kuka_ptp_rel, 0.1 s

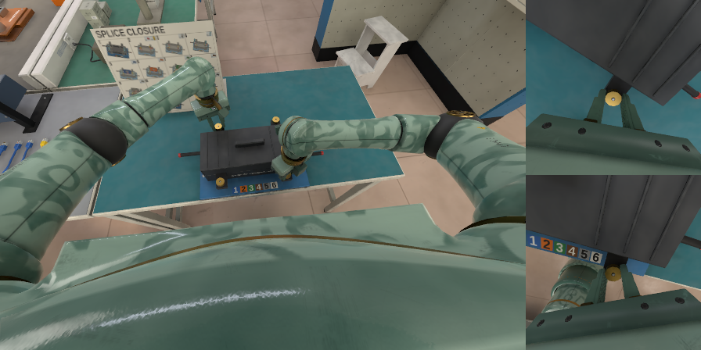R joints 60 34 -89 117 88 -104 86, 332 -111 86, 1 0 -100, 51 -86 0, 25. L joints 65 13 -70 58 91 -102 -86, 554 115 88, 0 -1 -100, -37 93 -1, 27. Torso joints 402. Base. Camera 104 -6 615, 40 -4 -92, -10 -99 0

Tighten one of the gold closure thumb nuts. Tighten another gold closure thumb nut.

R: PTP_REL {A1 -0.11, A2 0.14, A3 0.06, A4 0.17, A5 -0.31, A6 0.21, A7 2.16}
R: GRIP(0.0)
L: PTP_REL {A1 -0.07, A2 0.08, A3 0.06, A4 0.19, A5 -0.10, A6 -0.01, A7 -2.11}
L: GRIP(0.1)
